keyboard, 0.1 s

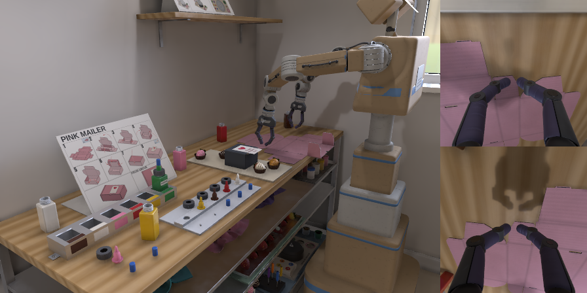R 437 517 1976, -14 99 3, 82 14 -56, 9, tips 0 -13 146, 0 13 147. L 217 517 1650, -9 99 12, -82 -14 55, 10, tips 0 13 146, 0 -13 147. Base. Camera 578, 0 31 95, 100 1 0

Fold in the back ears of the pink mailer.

R> x1
